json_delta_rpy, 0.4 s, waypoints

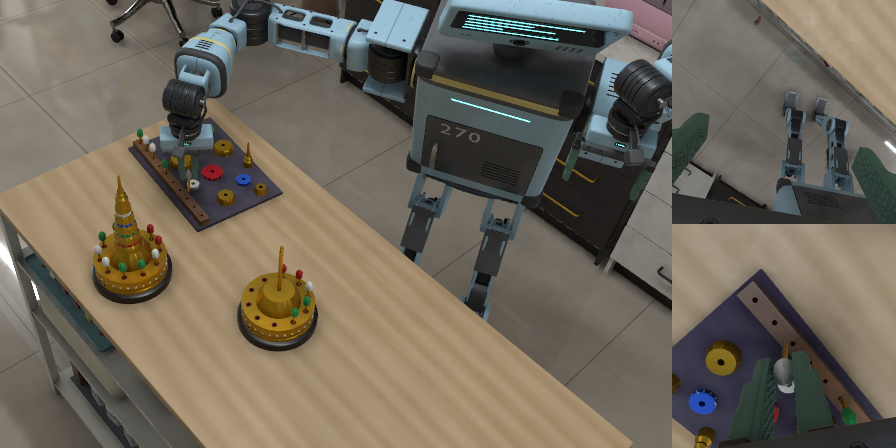R 369 -597 125, 1 0 -100, 52 -86 0, 15. L 363 234 428, 0 0 -100, 0 -100 0, 110. Base. Camera 1525 57 1356, -67 -17 -72, -34 94 9

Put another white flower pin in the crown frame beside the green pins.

{"right": {"position": {"x": 102.9, "y": 100.7, "z": 30.2}, "rotation": {"roll": -0.1, "pitch": 0.5, "yaw": -3.3}, "grip": 0.00}, "left": {"position": {"x": 0.7, "y": 0.0, "z": -0.4}}}
